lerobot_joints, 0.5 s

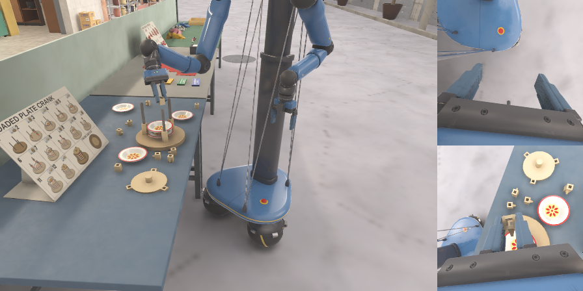R joints 2 19 100 34 -103 122, 573 -110 227, 21 54 -82, 93 -36 -1, 22. L joints 1 -54 134 0 -80 -1, 115 216 63, 0 0 -100, 0 100 0, 94. Torso joints 717. Base. Camera 1274 859 681, -64 -58 -50, -68 73 1
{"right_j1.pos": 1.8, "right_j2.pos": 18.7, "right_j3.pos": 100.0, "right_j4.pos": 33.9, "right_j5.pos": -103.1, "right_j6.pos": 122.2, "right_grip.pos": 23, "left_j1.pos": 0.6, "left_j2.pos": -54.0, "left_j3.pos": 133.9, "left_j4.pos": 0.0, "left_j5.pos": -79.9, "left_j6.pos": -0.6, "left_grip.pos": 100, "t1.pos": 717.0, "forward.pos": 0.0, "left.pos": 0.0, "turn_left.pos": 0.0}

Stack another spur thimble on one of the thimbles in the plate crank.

{"right_j1.pos": 1.6, "right_j2.pos": 17.3, "right_j3.pos": 96.3, "right_j4.pos": 32.9, "right_j5.pos": -98.8, "right_j6.pos": 118.7, "right_grip.pos": 17, "left_j1.pos": 0.8, "left_j2.pos": -54.0, "left_j3.pos": 133.9, "left_j4.pos": 0.0, "left_j5.pos": -79.9, "left_j6.pos": -0.8, "left_grip.pos": 100, "t1.pos": 716.9, "forward.pos": 0.0, "left.pos": 0.0, "turn_left.pos": 0.0}
